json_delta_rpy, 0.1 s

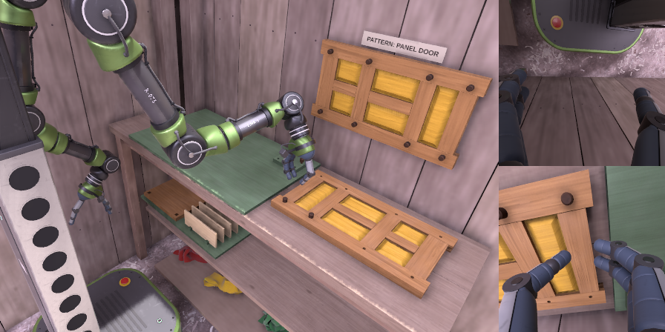R 548 -429 933, 0 -1 -100, 10 100 -1, 28, tips 0 -22 145, 12 23 146, -12 22 146. L 110 220 619, -17 0 -98, -98 0 17, 126, tips 0 75 145, 12 -74 147, -12 -74 147. Base. Camera -256 -940 1574, 62 56 -54, 69 -72 5

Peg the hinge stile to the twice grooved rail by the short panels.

{"right": {"position": {"x": 18.9, "y": 20.2, "z": -0.6}, "rotation": {"roll": 0.3, "pitch": 0.0, "yaw": -1.5}, "grip": 0.16, "index": {"index_x": 0.0, "index_y": -1.8, "index_z": 0.2}, "middle": {"middle_x": 0.0, "middle_y": -1.2, "middle_z": 0.2}}}
